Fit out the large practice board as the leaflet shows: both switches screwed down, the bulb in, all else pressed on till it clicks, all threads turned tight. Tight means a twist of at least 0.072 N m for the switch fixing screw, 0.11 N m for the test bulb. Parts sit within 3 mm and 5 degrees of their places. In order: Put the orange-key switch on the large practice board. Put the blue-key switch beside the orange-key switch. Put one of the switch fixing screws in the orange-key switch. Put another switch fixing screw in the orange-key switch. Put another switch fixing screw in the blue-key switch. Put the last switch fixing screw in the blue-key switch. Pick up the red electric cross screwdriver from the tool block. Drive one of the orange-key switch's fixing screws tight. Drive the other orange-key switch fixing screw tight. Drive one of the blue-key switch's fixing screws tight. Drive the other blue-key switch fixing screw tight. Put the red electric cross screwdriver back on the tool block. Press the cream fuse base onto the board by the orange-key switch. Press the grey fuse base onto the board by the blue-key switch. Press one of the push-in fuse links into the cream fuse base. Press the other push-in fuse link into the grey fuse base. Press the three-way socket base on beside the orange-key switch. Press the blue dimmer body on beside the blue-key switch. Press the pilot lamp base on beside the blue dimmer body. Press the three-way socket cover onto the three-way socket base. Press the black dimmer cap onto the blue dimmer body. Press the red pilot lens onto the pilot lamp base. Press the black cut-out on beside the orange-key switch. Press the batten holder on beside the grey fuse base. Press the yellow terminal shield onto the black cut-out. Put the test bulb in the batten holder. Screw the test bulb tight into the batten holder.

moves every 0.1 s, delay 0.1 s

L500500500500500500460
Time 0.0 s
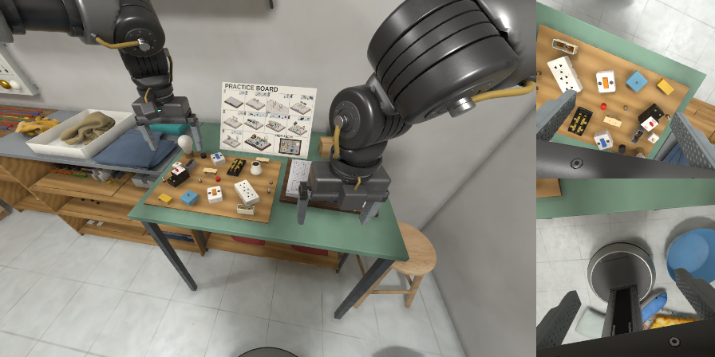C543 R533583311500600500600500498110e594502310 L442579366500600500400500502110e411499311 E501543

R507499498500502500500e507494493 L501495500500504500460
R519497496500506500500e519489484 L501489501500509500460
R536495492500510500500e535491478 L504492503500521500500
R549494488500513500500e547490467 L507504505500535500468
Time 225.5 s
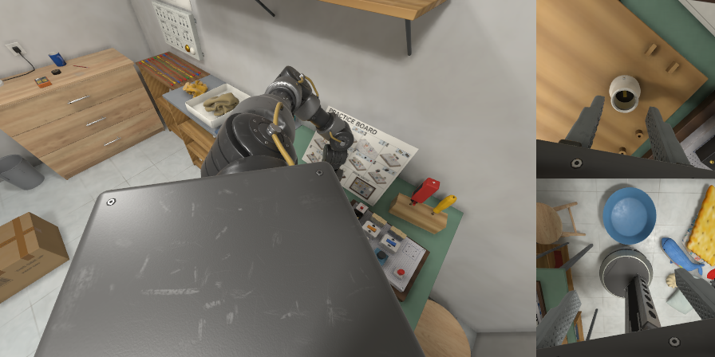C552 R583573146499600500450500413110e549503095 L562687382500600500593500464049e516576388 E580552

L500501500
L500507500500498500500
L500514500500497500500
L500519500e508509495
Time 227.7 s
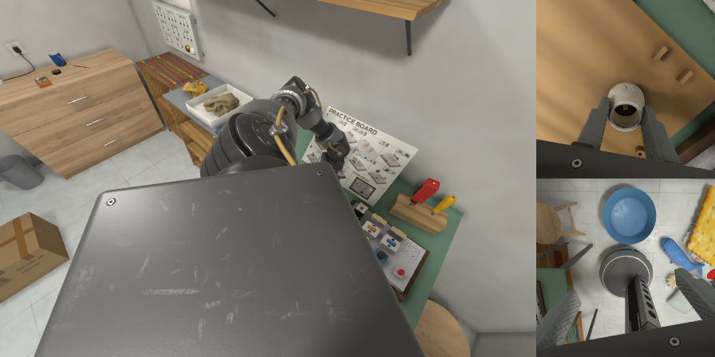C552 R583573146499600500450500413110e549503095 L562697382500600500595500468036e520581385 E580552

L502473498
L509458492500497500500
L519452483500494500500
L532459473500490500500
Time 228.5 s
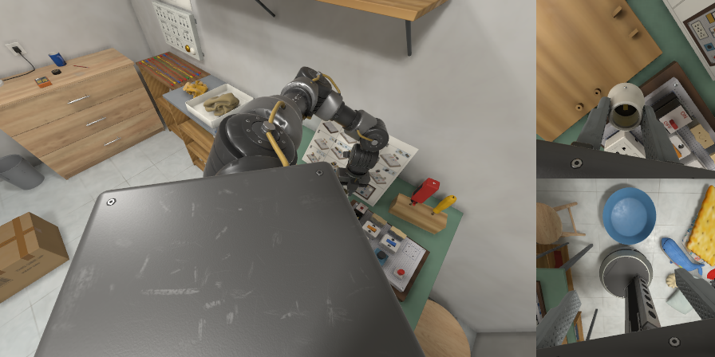C552 R583573146499600500450500413110e549503095 L581673365500600500599500489036e529574384 E580552

L549493458500485500500
L549493457500485500500
L549493457500485500500
L549494458500485499500
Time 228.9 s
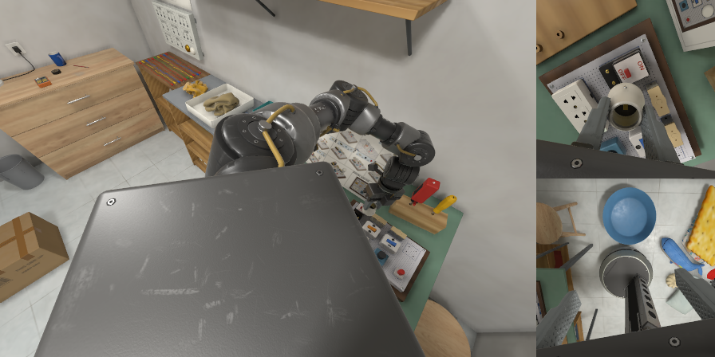C552 R583573146500600500450500413110e549503095 L602670347499600500599501511036e550577372 E580552

L550494458500484499500
L550494458501484500500
L548496459501485500500
L543505462500487499500
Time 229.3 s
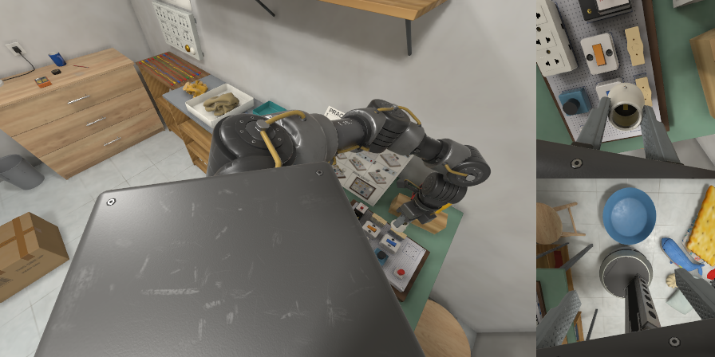C552 R583573146500600500450500413110e549503095 L623668329499600500594501534036e568578352 E580552

L537514467500489500500e531501434
L528520476500491500500e524504436
L517521488501495499500e512508451
L507525496e505514460
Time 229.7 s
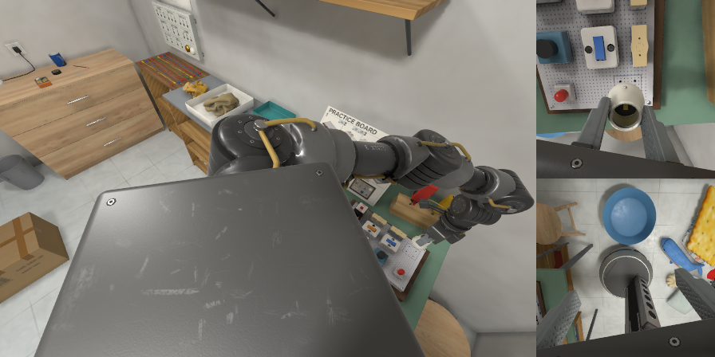C552 R583573146499600500450500413110e549502095 L637674317499600499588501548036e582579326 E580552

L502527500500499499500e501521455
L503524500
L503520500501500499500
L501513500
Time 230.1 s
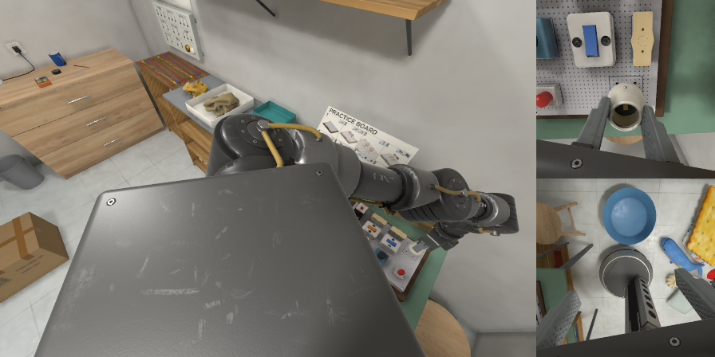C552 R583573146500600500450500413110e549503095 L638684316500600499587500549036e583587308 E580552

hold
hold
hold
hold
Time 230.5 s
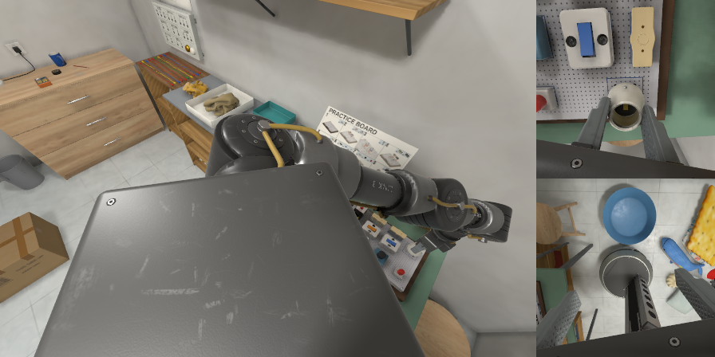C552 R583573146499600500450500413110e549503095 L639687316500600500587500549036e582589306 E580552

L500500500
L500501500
L500503500
L499504500
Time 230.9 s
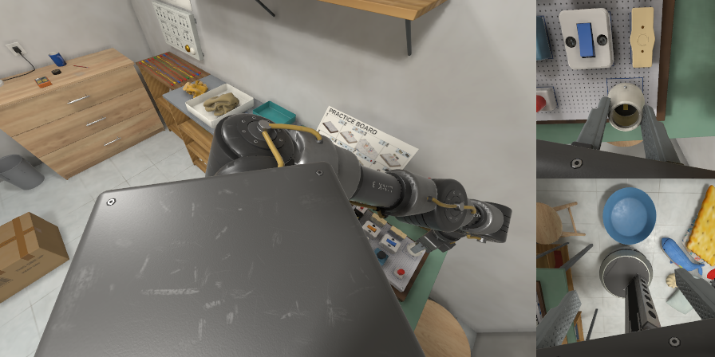C552 R583573146499600500450500413110e549503095 L639687316500600500587500549036e582589306 E580552

L499505500
L499506500
L499506500
L500505500
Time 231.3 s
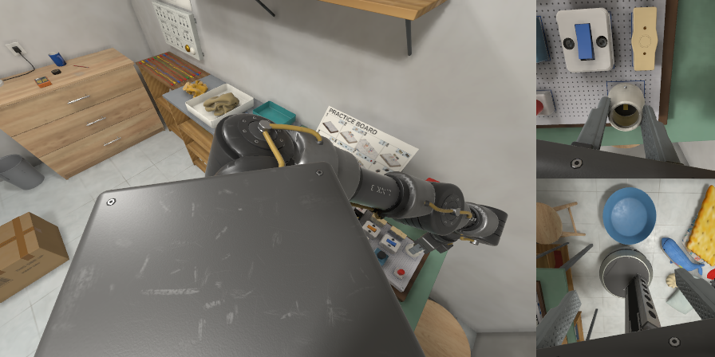C552 R583573146499600500450500413110e549503095 L638689316500600500587500549036e581591305 E580552

L500505500
L500506500
L500508500
L499510500
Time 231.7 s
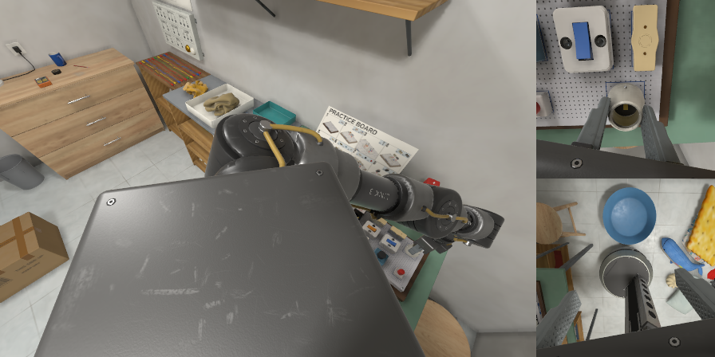C552 R583573146500600500450500413110e549503095 L639690317500600500587500549036e581592305 E580552

L499512500e498504504
L499514500499500500500e499501507
Le498502505
L502502501500500500500e499503496
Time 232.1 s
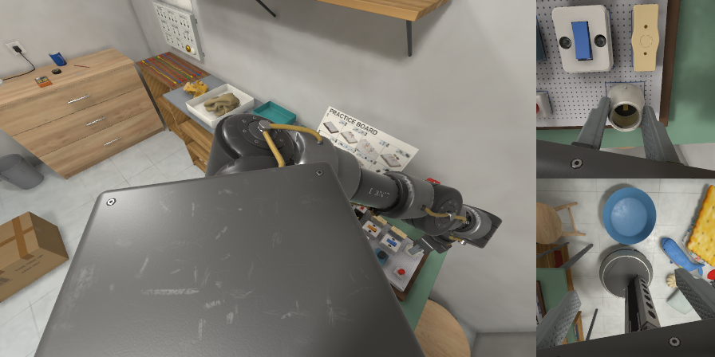C552 R583573147500600500450500413110e550503096 L640691317501600500587500549036e582592307 E580552

R504501502
hold
hold
hold
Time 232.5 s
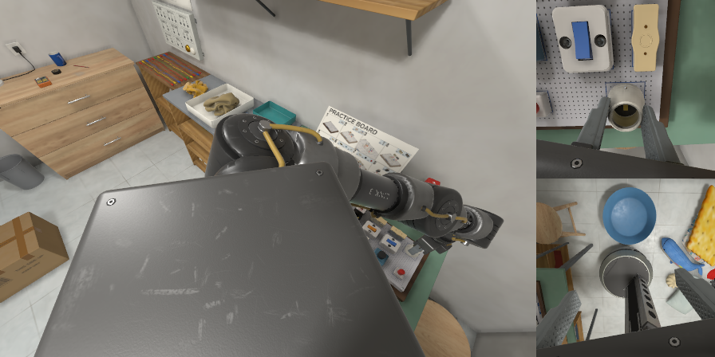C552 R583573146500600500450500413110e549503095 L639691317500600500587500549036e581592306 E580552

hold
L502500501
L502498501
hold
hold
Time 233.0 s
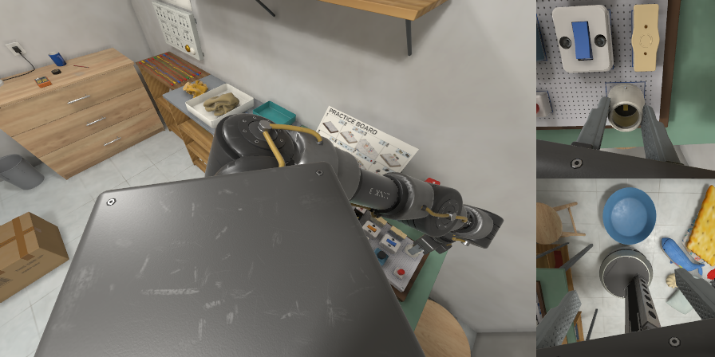C552 R583573146500600500450500413110e549503095 L638691316500600500587500549036e581592306 E580552

hold
L500499500500500500500
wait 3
L500500500500500500510
L500500500500500500507
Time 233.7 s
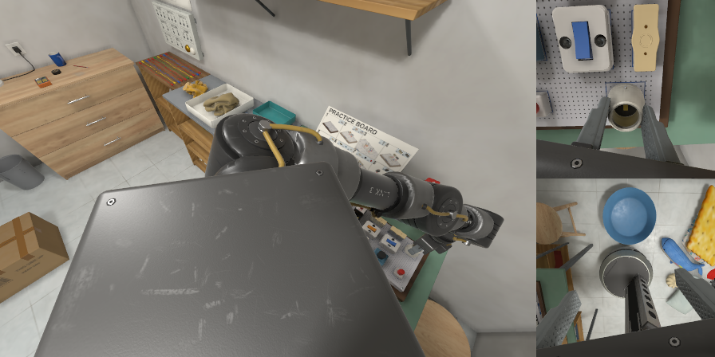C552 R583573146499600500450500413110e549503095 L638691316500600500587500549036e581592306 E580552

hold
hold
hold
hold
hold
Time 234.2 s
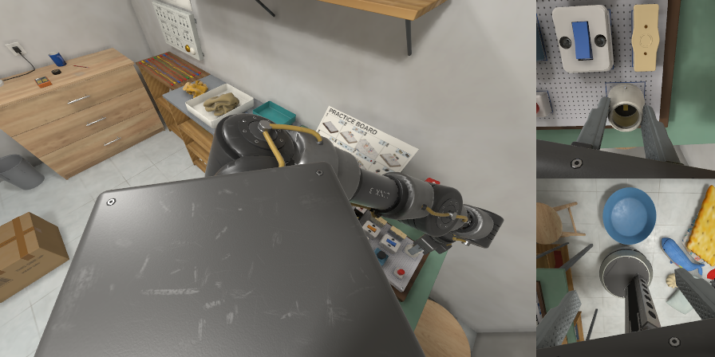C552 R583573146499600500450500413110e549503095 L638691316500600500587500549038e581592306 E580552

hold
L500495501
L500483501
L496476504501501500500
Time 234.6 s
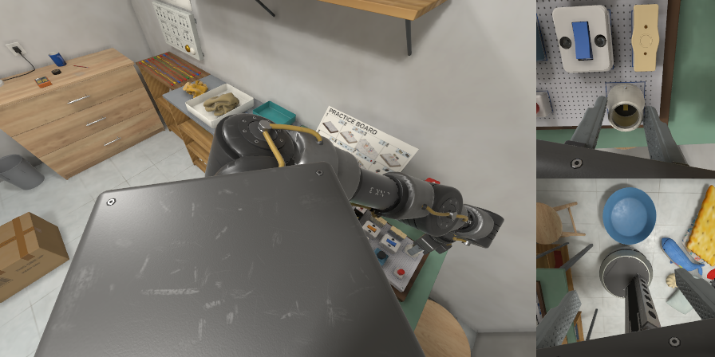C552 R583573146499600500450500413110e549503095 L638690316500600500587500549043e581591306 E580552

L486477508500504500500
L478480511500507500500
L473482513500508500500e485485561
L462488518499510500500e476495562
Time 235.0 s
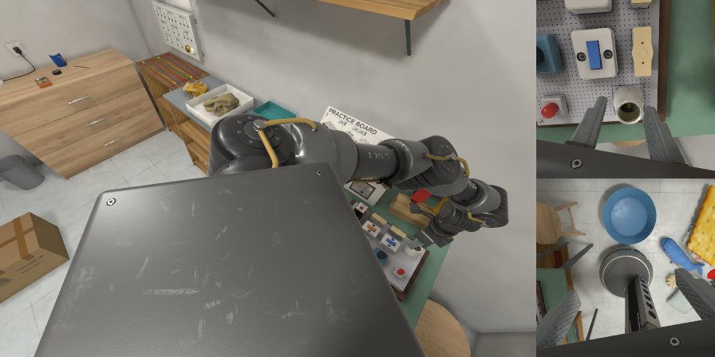C552 R583573146499600500450500413110e549503095 L634681319500600501589499545043e581579327 E580552

L451495524499513500517
L444500527500516501500
L440503528500517501500
L440503527499516501500
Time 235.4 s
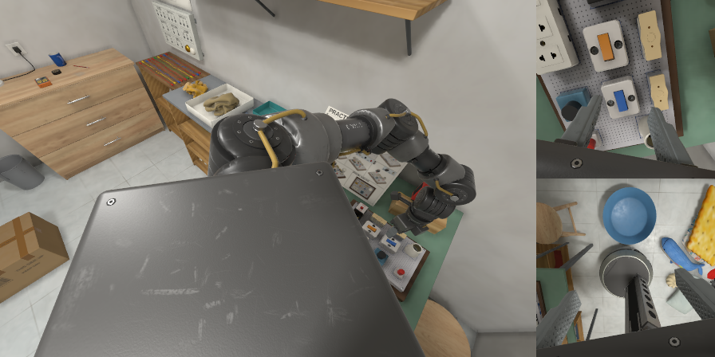C552 R583573146499600500450500413110e549503095 L615678328501600501596499527060e569577353 E580552

L440504527499516501500
L441503528500516501500
L442503527500516500500
L441503527500516500500e455491532
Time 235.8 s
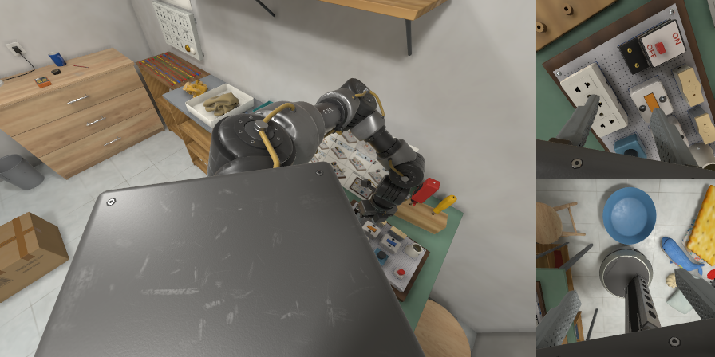C552 R583573146499600500450500413110e549503095 L591679340501600501600499504060e552575371 E580552

L441503527499516501500
L442502527499516501500
L442503527500516500500
L442502528500516500500
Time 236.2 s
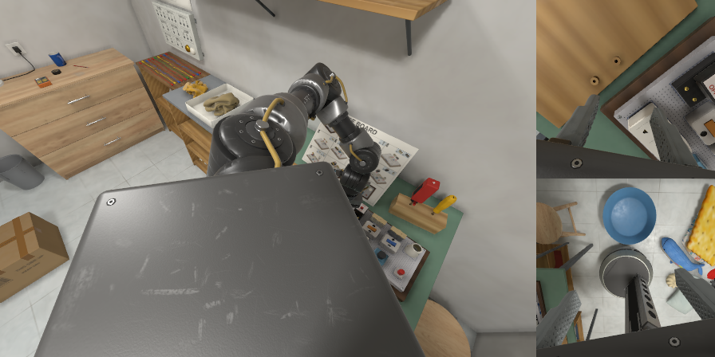C552 R583573146499600500450500413110e549503095 L566680351500600500598500480060e532571384 E580552

L442502527500516500500
L442502527500516500500
L442503526500516500500
L442502527500516500500
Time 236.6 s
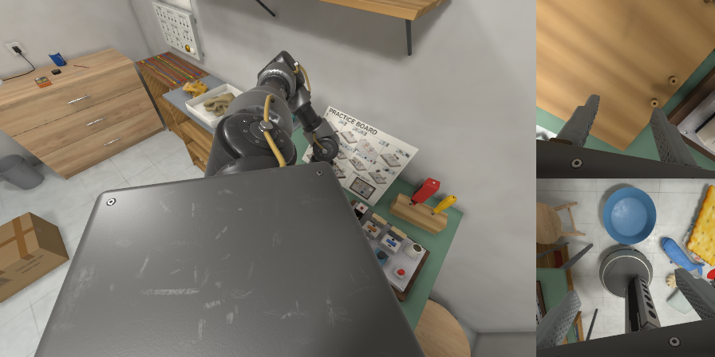C552 R583573146499600500450500413110e549503095 L542681363501600500591499458060e508567391 E580552

L442502527500516500500
L443502528500516500500
L442502528500516500500
L442502527500516500500
